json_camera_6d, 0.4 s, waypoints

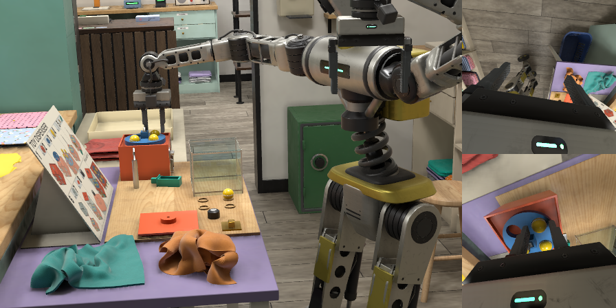R -239 -78 2348, 4 96 27, 100 -3 -3, 40. L 243 -120 1324, 3 96 27, -100 1 8, 110. Base. Camera 697, -4 -96 -27
{"right": {"position": [-0.239, -0.078, 2.348], "rotation": [0.018, -0.271, 0.962, 0.999, -0.029, -0.027], "gripper": 0.040}, "left": {"position": [0.243, -0.120, 1.324], "rotation": [-0.073, 0.275, -0.959, -0.997, 0.013, 0.080], "gripper": 0.110}, "base": [0.000, 0.000, 0.000]}

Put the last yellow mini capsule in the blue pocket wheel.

{"right": {"position": [-0.221, -0.107, 2.312], "rotation": [-0.233, -0.289, 0.929, 0.971, -0.114, 0.208], "gripper": 0.040}, "left": {"position": [0.243, -0.119, 1.324], "rotation": [-0.073, 0.275, -0.959, -0.997, 0.013, 0.080], "gripper": 0.110}, "base": [0.000, 0.000, 0.000]}
